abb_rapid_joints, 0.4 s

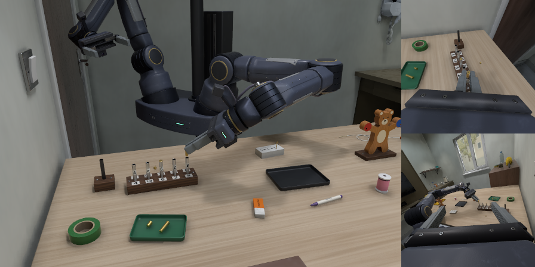R joints 7 3 -3 128 71 72 61, 353 -69 313, 18 98 -10, 95 -20 -22, 110. L joints 88 68 88 97 142 -60 -69, 465 334 100, 39 -73 -57, -88 -47 0, 8. Torso joints 516. Camera 1034 776 426, -75 -54 -37, -58 81 -2
T_ROB_R: MoveAbsJ [6.7,3.2,-3.3,127.9,71.3,72.3,60.8], vmax, fine, tool0;
T_ROB_R: g_MoveTo 110.0;
T_ROB_L: MoveAbsJ [88.2,68.2,87.7,96.5,141.7,-59.8,-69.0], vmax, fine, tool0;
T_ROB_L: g_MoveTo 7.9;
Set_torso [516.4];

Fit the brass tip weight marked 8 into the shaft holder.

T_ROB_L: MoveAbsJ [88.5,68.6,87.4,96.7,141.4,-59.6,-69.3], vmax, fine, tool0;
T_ROB_L: g_MoveTo 5.0;
